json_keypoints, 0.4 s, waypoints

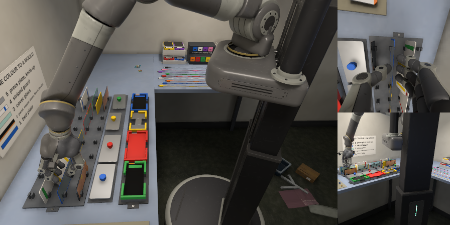R 561 425 83, 16 7 -98, 91 38 18, 10, tips 0 -18 176, 30 16 178, 0 16 179, -30 16 178. Base. Camera 82 784 712, 24 -77 -59, -95 -32 4
{"arm": {"points": [541.0, 416.6, 201.5, 546.8, 419.3, 80.7, 574.5, 430.7, 86.1], "thumb": [0.0, -17.7, 176.2], "index": [30.3, 15.8, 178.2], "middle": [0.0, 16.0, 178.5], "ring": [-30.3, 15.9, 178.2]}, "base": [0.0, 0.0, 0.000]}

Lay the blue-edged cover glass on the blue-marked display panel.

{"arm": {"points": [541.0, 416.7, 195.5, 551.6, 421.5, 75.6, 569.8, 429.0, 79.2], "thumb": [0.0, -8.5, 176.2], "index": [30.3, 8.0, 178.2], "middle": [0.0, 6.7, 178.5], "ring": [-30.3, 8.1, 178.3]}, "base": [0.1, 0.0, 0.000]}
